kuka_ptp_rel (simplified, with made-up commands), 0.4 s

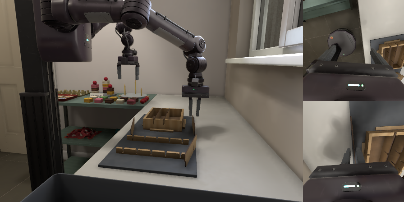R joints 89 21 -116 55 -67 14 51, 609 -209 81, 0 0 -100, -97 24 0, 18. L joints 132 38 -130 139 -59 12 -120, 321 151 210, -1 0 -100, 84 -54 0, 110. Torso joints 739. Base. Camera 345 -1030 301, 9 98 -19, 100 -9 0

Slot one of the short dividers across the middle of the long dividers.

R: PTP_REL {A1 -2.26, A2 -2.09, A3 -3.26, A4 -3.00, A5 3.93, A6 1.58, A7 0.55}
L: PTP_REL {A1 0.05, A2 0.03, A3 0.03, A4 0.01, A5 -0.03, A6 0.06, A7 0.00}
